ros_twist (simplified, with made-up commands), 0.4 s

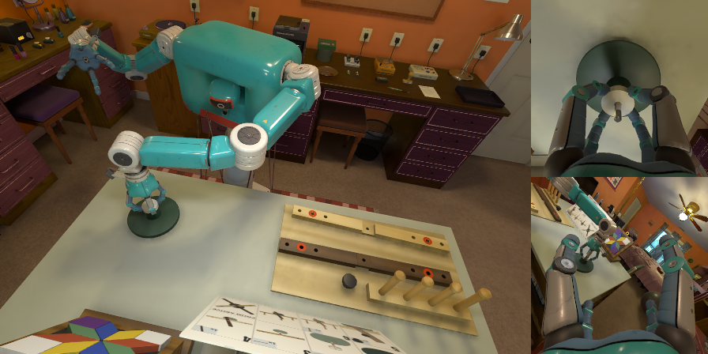R 372 -311 1114, 57 82 -7, 82 -57 -8, 126, tips 0 -73 123, 72 0 123, 0 72 123, -72 0 123. L 531 35 865, 0 1 -100, -46 -89 -1, 36, tips 0 23 123, 26 0 123, 0 -27 122, -24 0 122. Base. Camera 802 525 1510, -63 -29 -72, -49 87 8

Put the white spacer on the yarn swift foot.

right_twist: {linear: {x: 0.000, y: 0.000, z: 0.000}, angular: {x: 0.00, y: 0.00, z: 0.00}}
right_gripper: {position: 0.126}
right_thumb: {thumb_x: 0.000, thumb_y: 0.000, thumb_z: 0.000}
right_index: {index_x: 0.000, index_y: 0.000, index_z: 0.000}
right_middle: {middle_x: 0.000, middle_y: 0.000, middle_z: 0.000}
right_ring: {ring_x: 0.000, ring_y: 0.000, ring_z: 0.000}
left_twist: {linear: {x: -0.002, y: 0.001, z: -0.023}, angular: {x: 0.00, y: 0.00, z: 0.00}}
left_gripper: {position: 0.022}
left_thumb: {thumb_x: 0.000, thumb_y: 0.000, thumb_z: 0.000}
left_index: {index_x: 0.000, index_y: 0.000, index_z: 0.000}
left_middle: {middle_x: 0.000, middle_y: 0.000, middle_z: 0.000}
left_ring: {ring_x: 0.000, ring_y: 0.000, ring_z: 0.000}
cmd_vel: {linear: {x: 0.000, y: 0.000}, angular: {z: 0.000}}
